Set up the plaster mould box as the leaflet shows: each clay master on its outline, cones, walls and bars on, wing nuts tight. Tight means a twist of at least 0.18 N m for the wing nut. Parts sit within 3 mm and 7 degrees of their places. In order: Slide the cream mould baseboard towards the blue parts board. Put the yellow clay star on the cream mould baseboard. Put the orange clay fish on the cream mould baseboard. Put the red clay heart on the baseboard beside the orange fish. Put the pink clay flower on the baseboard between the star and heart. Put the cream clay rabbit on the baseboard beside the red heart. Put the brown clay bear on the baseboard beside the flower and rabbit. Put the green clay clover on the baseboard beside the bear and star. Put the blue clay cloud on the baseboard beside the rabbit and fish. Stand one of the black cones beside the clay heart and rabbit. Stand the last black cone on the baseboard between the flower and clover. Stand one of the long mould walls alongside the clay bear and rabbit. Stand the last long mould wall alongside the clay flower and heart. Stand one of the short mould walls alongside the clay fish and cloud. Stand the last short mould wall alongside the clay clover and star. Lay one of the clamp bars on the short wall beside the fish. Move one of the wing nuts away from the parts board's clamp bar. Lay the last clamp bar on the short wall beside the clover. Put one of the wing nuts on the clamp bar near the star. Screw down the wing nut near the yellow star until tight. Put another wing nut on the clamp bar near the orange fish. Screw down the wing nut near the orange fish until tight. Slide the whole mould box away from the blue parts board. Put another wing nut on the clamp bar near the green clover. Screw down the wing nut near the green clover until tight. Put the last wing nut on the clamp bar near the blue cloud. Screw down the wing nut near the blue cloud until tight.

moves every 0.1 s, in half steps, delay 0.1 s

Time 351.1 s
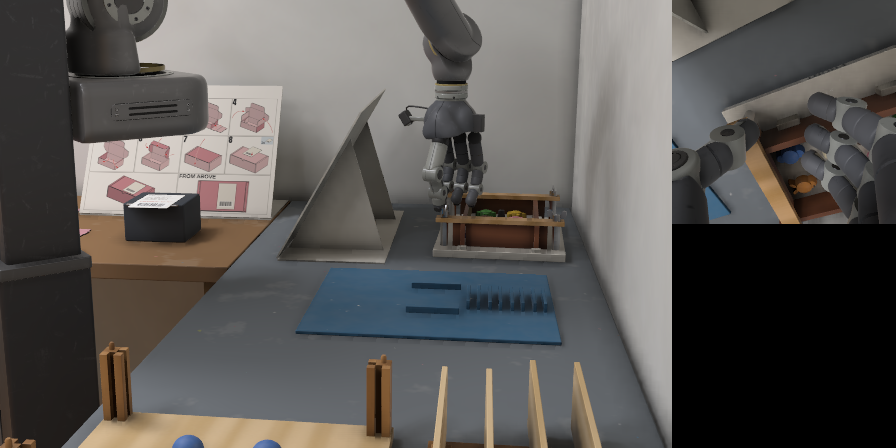C513 R552587681500600499556501583040t500465676i530529678m500529678r470529678e498450635

R524500469501488498500t500504499
R508500462500488500500
R491502459500490500500
R475502468500488500500t500498500
R463502480500488500500
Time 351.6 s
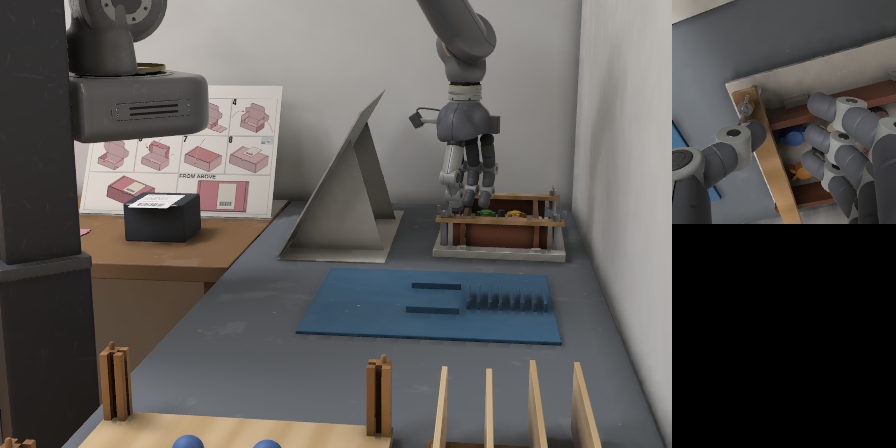C513 R555587673500600500547500588033t500473675i530529678m500529678r470529678e500449628

R458502497500490500500t500496501
R460500507500490500500t500495501
R477492503
R495488491t500497501
R503492488t500499501
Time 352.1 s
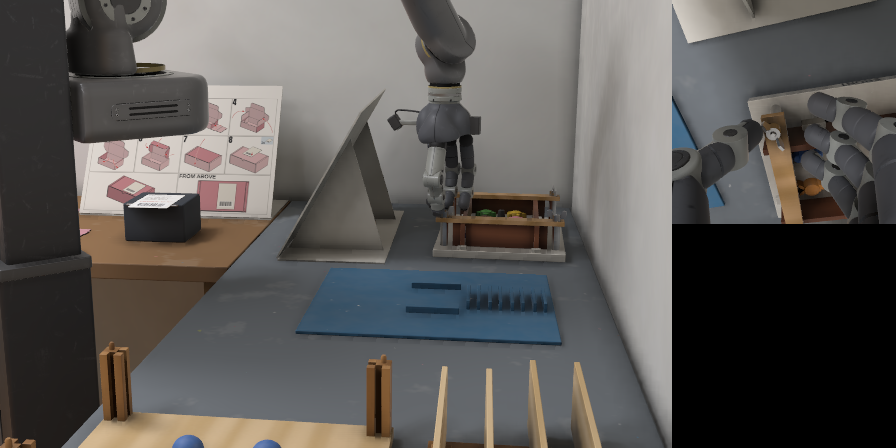C513 R547586672501600500539500592038t500468676i530529678m500529678r470529678e497444628

Rt500501500
hold
hold
R502496496500488500500t500505500i500496500m500495500r500495500
R503494493500480500500t500513500i500488500m500488500r500488500
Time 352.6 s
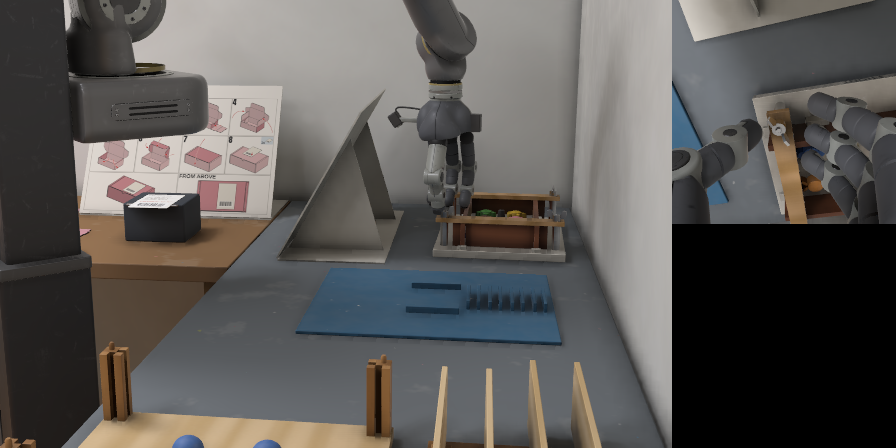C513 R547586671500600500538500593037t500468676i530529678m500529678r470529678e497444627

R503496493500486500500t500509500i500492500m500492500r500492500
Rt500507498i500497499m500496499r500496499
Rt500503500i500497500m500496500r500496500
Rt500506498i500497499m500496499r500496499
R500502500t500513495i500492498m500492497r500492497
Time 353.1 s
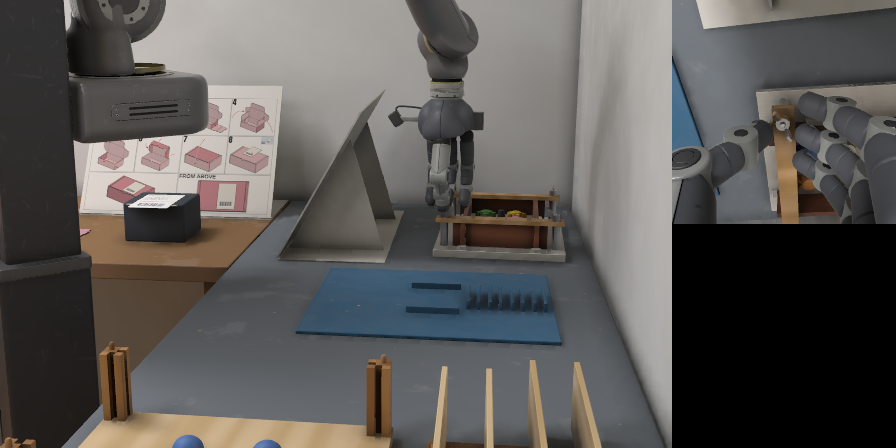C513 R548585670500600500530500595017t500479675i530520678m500519678r470519678e497443625

R500504500t500501500i500499500m500499500r500499500
R500508500t500505498i500497499m500497499r500496499
R500510500t500495503i500501502m500502502r500502502
R500510500t500501500i500499500m500499500r500499500
R500508500500506500500t500503500i500498500m500499500r500499500
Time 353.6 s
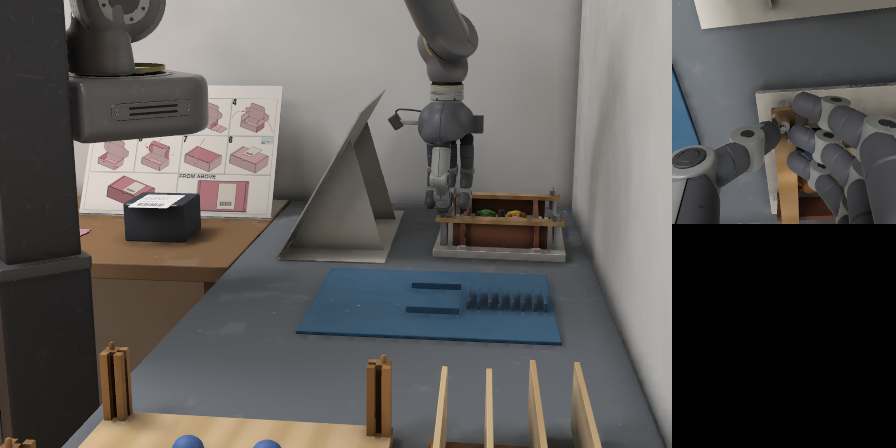C513 R548587670500600500530500595008t500484674i530516678m500516677r470515678e498445626

R500504500500546500500t500497501i500501500m500501500r500502500
R499502502500588500500t500496502
R499500502500606500500t500495503m500502501
R499500502500610500500t500496502
R500500500500610500500
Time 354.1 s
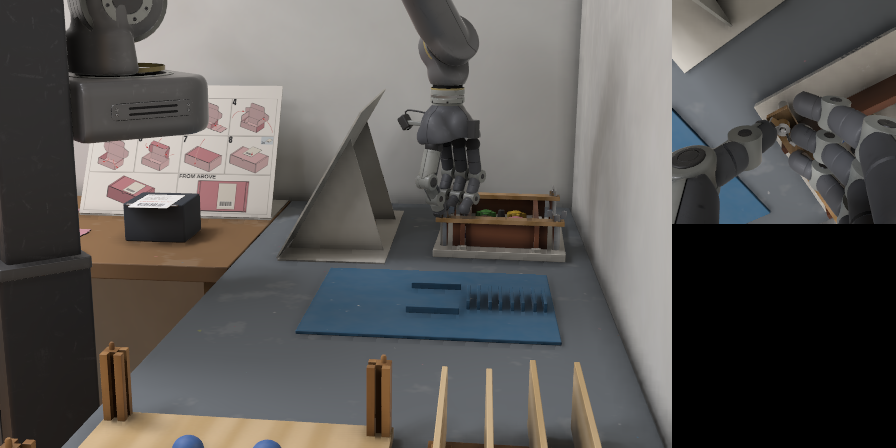C513 R548588669500600500582500557013t500480676i530517678m500517678r470517678e494444633

R500500500500604500500t500499500
R499500502500580500500
R499500502500556500500t500501500m500499500
R500500500500546500500
R500500500500544500500t500502499
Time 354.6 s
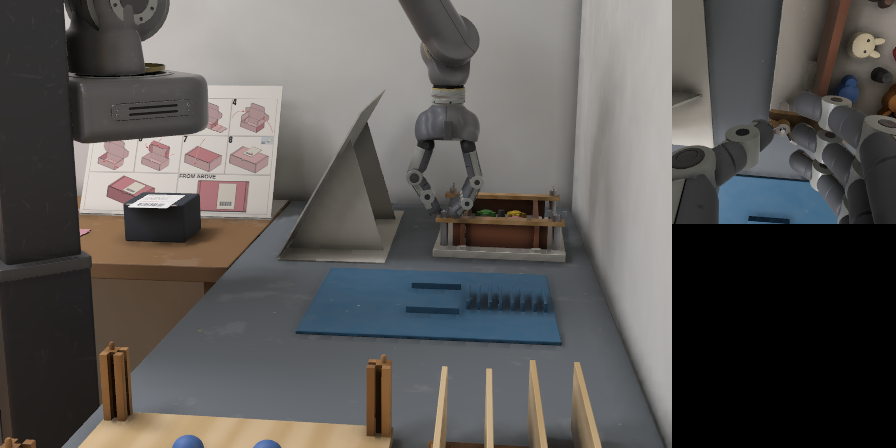C513 R548588669499600500598501482016t500479677i530517678m500518678r470517678e490444640

R499500502500542500500t500503499m500499499
R499500502500542500500
R502500501500544500500t500503499m500498499
R502500501500544500500
R502500501500544500500t500504498m500497499
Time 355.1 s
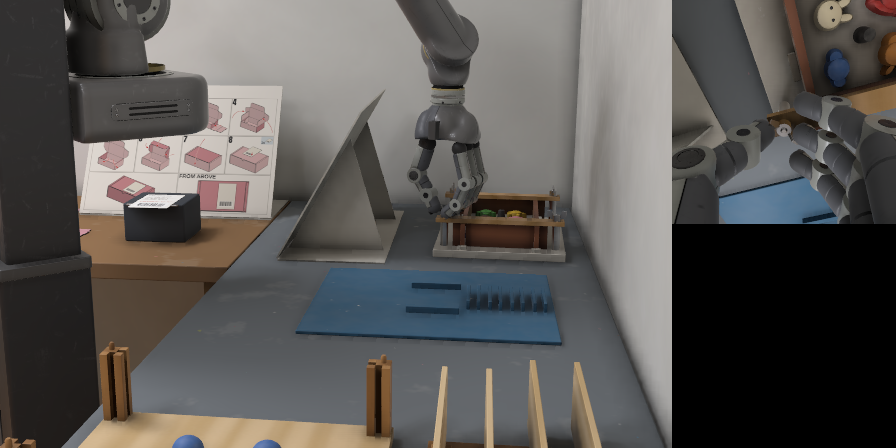C513 R548588669499600500582501443016t500479677i530517678m500518678r470517678e487445644

R502500501498544499500
R502500501498544499500m500496499
R502500501501542498500
R502500501501526498500t500504498m500495499
R502500501500508500500m500497499
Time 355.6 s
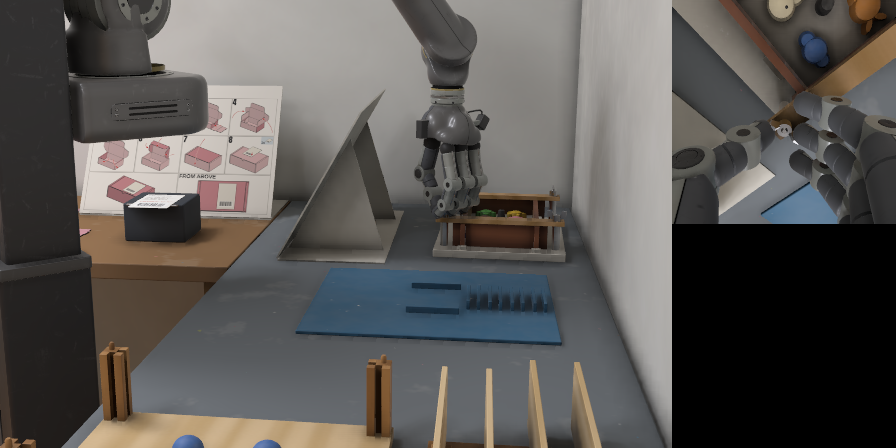C513 R548588669500600500554500416016t500479676i530517678m500519678r470517678e485446648

Rt500505498i500499500r500499500
Rt500507497i500498499m500495498r500497499
Rt500506498m500496499
R503498499500488500500t500502500i500499500m500498500r500500499
R503498499500474500500t500499500i500502500m500501500r500503500
